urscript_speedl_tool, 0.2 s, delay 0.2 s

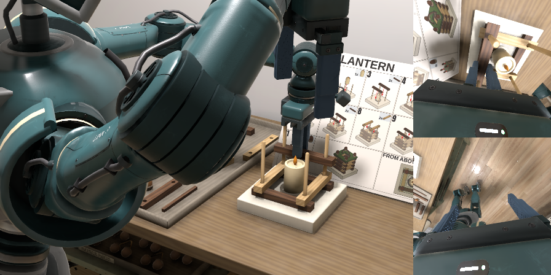R 106 293 728, 0 100 0, 26 0 -96, 110. L 200 690 1348, -1 100 0, -54 0 -84, 19. Base. Camera 799, 0 44 90, 100 1 0

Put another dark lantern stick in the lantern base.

speedl(in_tool([0.000, 0.000, 0.000, 0.00, 0.00, 0.00]), a=5) # right
rq_move(0) # right
speedl(in_tool([0.000, 0.004, 0.015, 0.00, 0.00, 0.00]), a=5) # left
rq_move(255) # left
set_base([0.000, 0.000, 0.00])
